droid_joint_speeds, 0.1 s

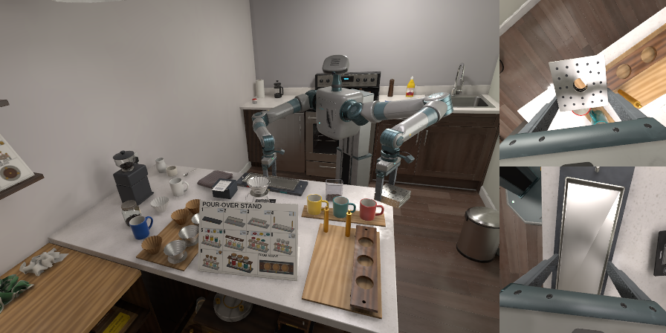R joints 80 4 -91 83 -99 87 -53, 597 86 39, 0 0 -100, 75 67 0, 117. L joints 40 112 -51 102 105 -78 -76, 327 712 194, 0 0 -100, 95 33 0, 108. Torso joints 791. Base. Camera 1239 1510 923, -30 -84 -45, -92 38 -10

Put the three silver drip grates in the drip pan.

[0.09, 0.03, 0.06, 0.09, 0.08, 0.08, 0.04, 0.00, -0.13, -0.16, 0.35, 0.40, -0.16, -0.09, 0.75, 0.24, 0.000, 0.000, 0.000, 0.00]
